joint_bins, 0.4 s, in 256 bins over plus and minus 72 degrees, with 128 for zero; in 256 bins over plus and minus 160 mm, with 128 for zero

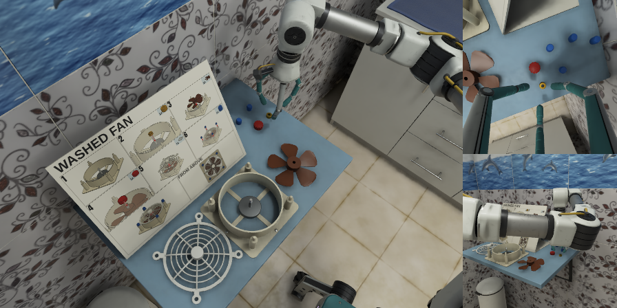R joints 71 56 -57 85 -105 100 -96, 586 -335 52, 4 1 -100, 49 -87 1, 54, tips 0 -33 200, 29 17 200, -29 17 200. Torso joints 313. Base. Camera 347 270 829, 28 -44 -85, -83 -56 2

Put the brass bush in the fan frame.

128 126 127 124 127 129 125 59 128 129 129 127 127 129 129 127 129 128 128 128 128
